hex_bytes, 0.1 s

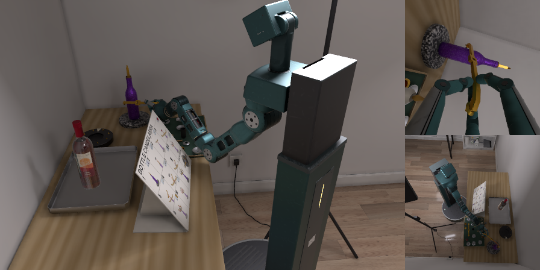R -276 741 1513, -65 4 76, 16 -97 19, 5, tips 0 -7 150, 14 8 151, -8 5 149. Base. Camera 901, -1 52 85, 100 2 0

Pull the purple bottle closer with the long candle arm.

80B7FC80A8137F97F1DEB800800800800800800800800800800800800
